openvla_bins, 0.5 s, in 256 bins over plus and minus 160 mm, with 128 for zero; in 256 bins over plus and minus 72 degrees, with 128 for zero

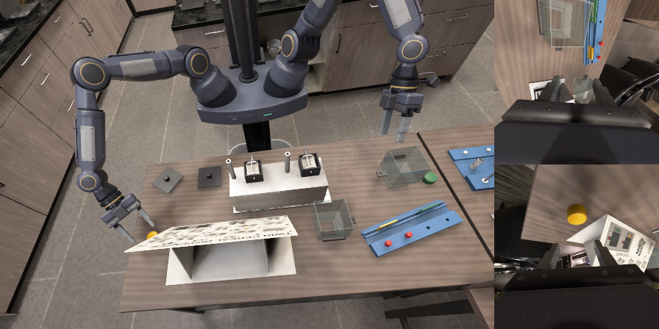R -352 223 810, 57 78 24, 72 -62 30, 66. L 424 -90 711, 1 91 42, 8 42 -90, 63. Base. Camera 832, -13 -55 -83

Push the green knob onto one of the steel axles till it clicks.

128 128 128 128 128 128 154 231 137 134 122 90 117 154 128 128 128
